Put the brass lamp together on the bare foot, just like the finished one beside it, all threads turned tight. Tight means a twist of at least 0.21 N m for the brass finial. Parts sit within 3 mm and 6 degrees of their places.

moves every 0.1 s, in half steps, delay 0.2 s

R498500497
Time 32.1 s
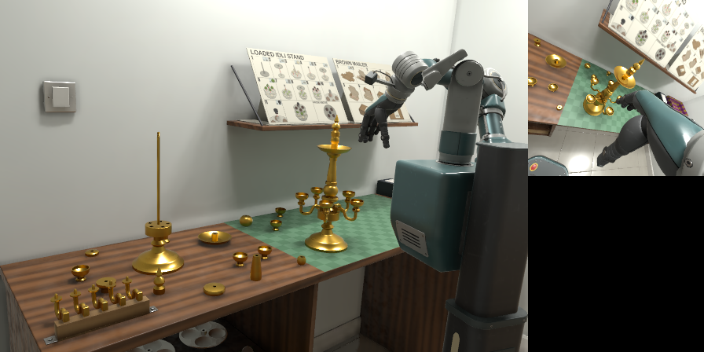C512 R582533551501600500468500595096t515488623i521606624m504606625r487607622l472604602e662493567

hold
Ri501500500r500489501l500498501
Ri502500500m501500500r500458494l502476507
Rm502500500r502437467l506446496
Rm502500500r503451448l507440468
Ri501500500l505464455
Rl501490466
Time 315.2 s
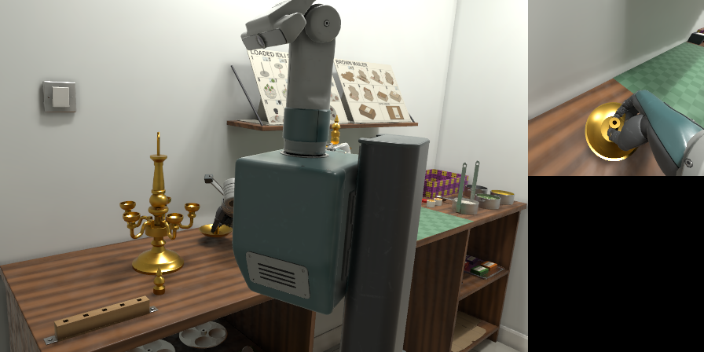C512 R468619600453587518536500593006t514532623i515562624m506543565r490541557l479540552e555548543

R500488497
Rm500501499r500501499
hold
hold
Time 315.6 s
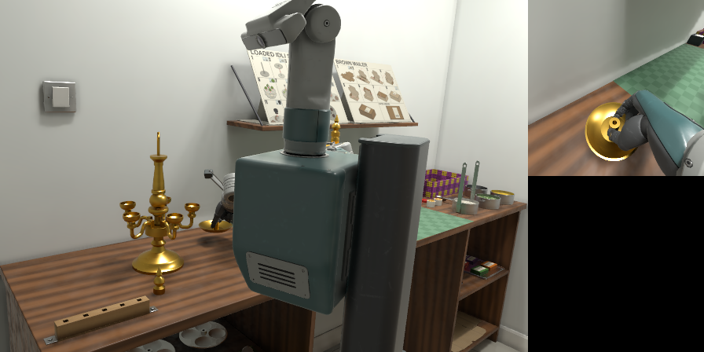C512 R468617600453587518536500593007t514532623i515562624m506544563r490542557l478541551e556547543

R502472499500492500500
R502442499500482500500
R499410496501470502500
R497394492501462502500
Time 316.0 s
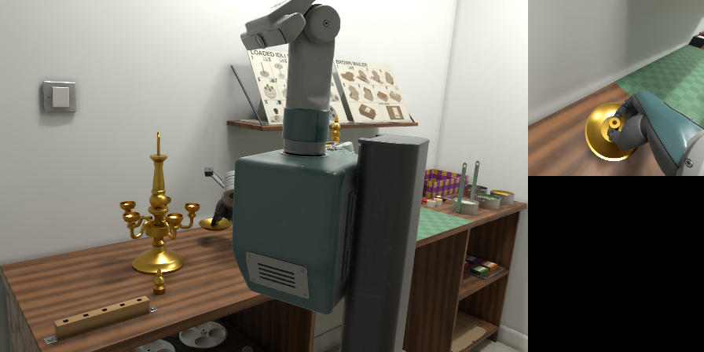C512 R468613601453587516532500595007t514532623i515562624m506545562r490542556l478541551e557547543

R495384491501460502500
R493384488501460502500
R488384484503460500500
R484386480502460499500e505482496
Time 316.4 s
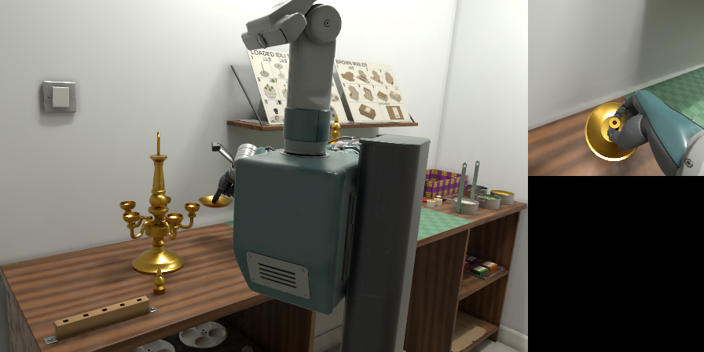C512 R467592599450586503506500600007t514532623i515562624m506545562r490542556l478541551e566544541

R482388474500460500500
R479390470500460500500
R476394463501458502500
R469396458501458502500e468476508
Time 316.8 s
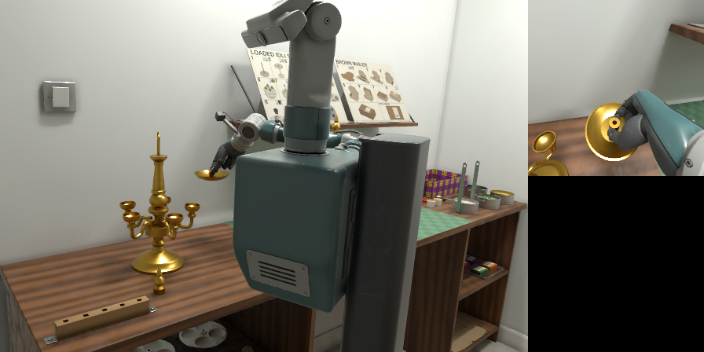C512 R463568595451586488478500597007t514532623i515562624m506545562r490542556l478541551e568540540

R467400452500460500500e465470507
R464404447500460500500
R460414440500460500500
R458420437501460502500
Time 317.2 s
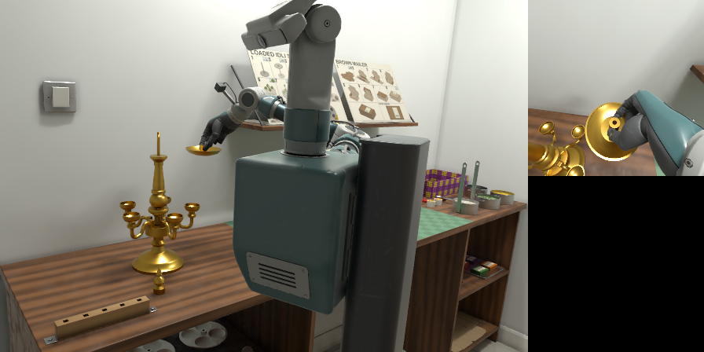C512 R457547586456586474450500587007t514532623i515562624m506545562r490542556l478541551e562535541

R457428432501462502500
R457440432500464500500
R464460444500472500500
R475476461500480500500
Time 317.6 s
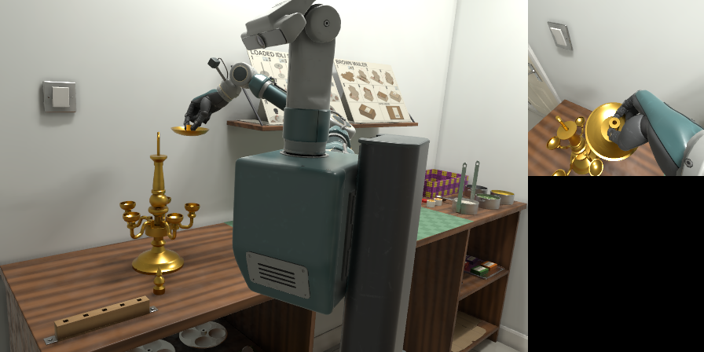C512 R448531572465586463428500569007t514532623i515562624m506545562r490542556l478541551e551529543

R487490477500490500500
R496494488500496500500
R499498493500498500500
hold
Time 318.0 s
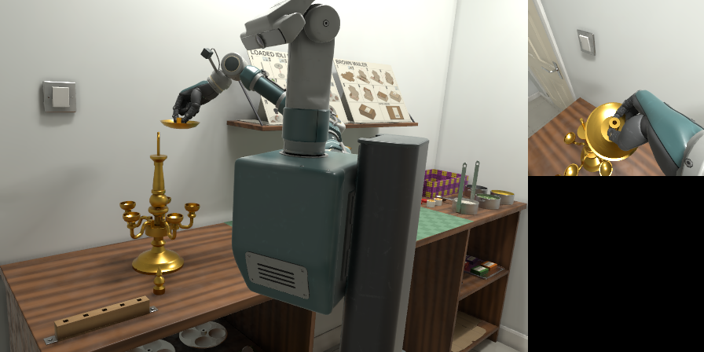C512 R443527565470586459419500559007t514532623i515562624m506545562r490542556l478541551e544526543

hold
hold
R492498483
R485498471
R479498463e496494498
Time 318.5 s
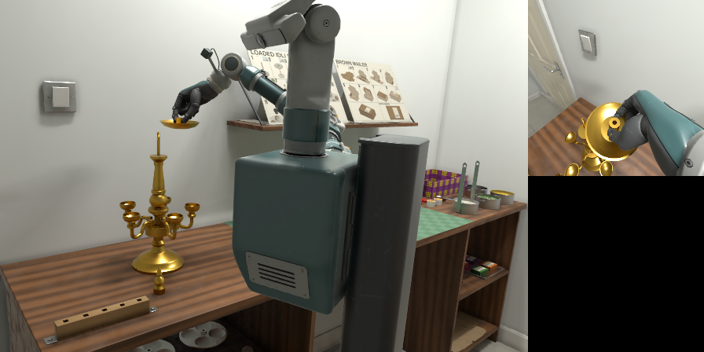C512 R443527565470586459419500559007t514532623i515562624m506545562r490542556l478541551e544526543

R478498462e496492498
R478498462
R479500463
R479500463
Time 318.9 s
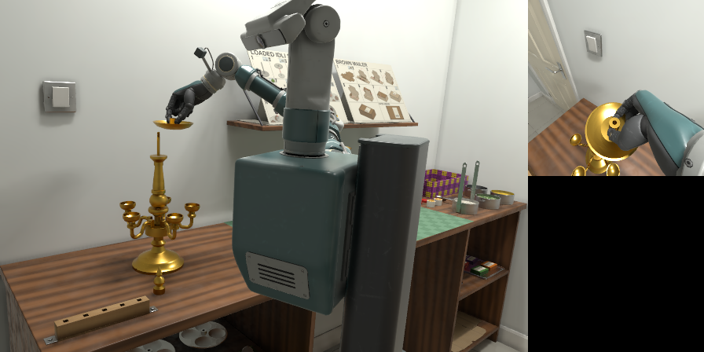C512 R438527559470586459419500559007t514532623i515562624m506545562r490542556l478541551e543525543

R479500463
R483500468500500503500
R487500474
R492498483
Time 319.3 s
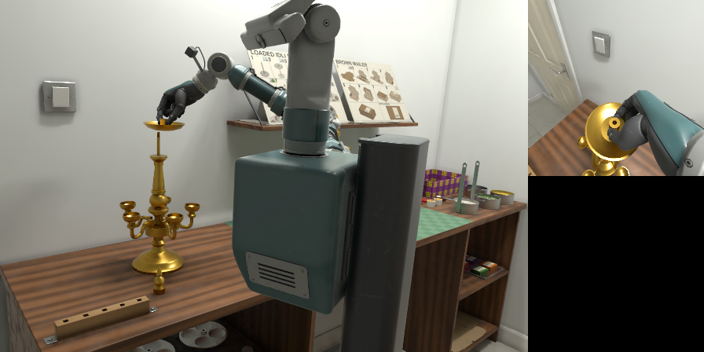C512 R434528552470586459419500559007t514532623i515562624m506545562r490542556l478541551e540525543

hold
R498500494
R499504496
R500506497
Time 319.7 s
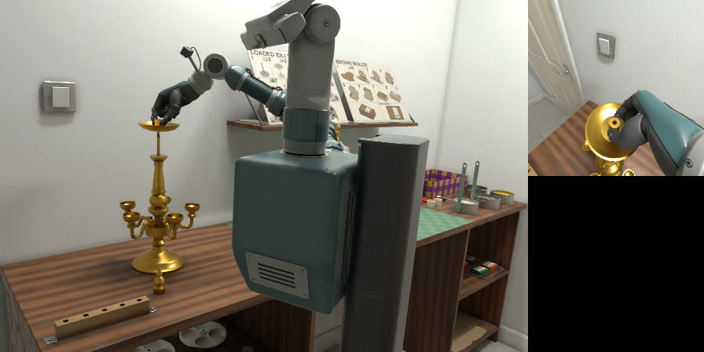C512 R431528549469586459419499559007t514532623i515562624m506545562r490542556l478541551e540525543

R502506499
R502506496t505522492r500501500
R502504496
R502502496
